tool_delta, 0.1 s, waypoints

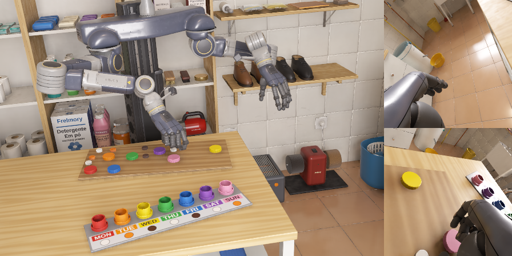R -102 658 1319, 0 100 0, 70 0 -72, 26, tips 17 18 106, 16 75 107, 6 44 75, -10 40 66, -21 39 60. L 253 579 1498, 0 100 0, -47 0 89, 96, tips 15 12 123, 21 -106 124, 4 -106 125, -13 -107 122, -28 -104 102. Base. Camera 691, -3 40 91, 100 7 0

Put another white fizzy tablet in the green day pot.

R519466512500500499501t500500500i500500500m500500500r500500500l500500500 L500499499500500500500 B500500500
